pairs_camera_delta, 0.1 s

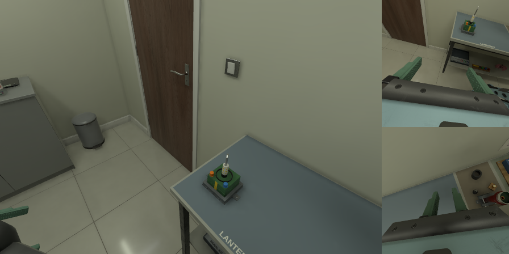R 545 113 394, 51 43 74, 57 47 -67, 32. L -380 237 407, 58 7 81, 71 44 -55, 110. Base. Camera 628, 0 -81 -58

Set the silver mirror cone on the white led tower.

R: position x=+1 y=+15 z=+10 rotation rx=+0.0 ry=+0.0 rz=-0.1 | L: position x=+0 y=+0 z=+0 | base forward=+0 left=+0 turn_left=+0.0
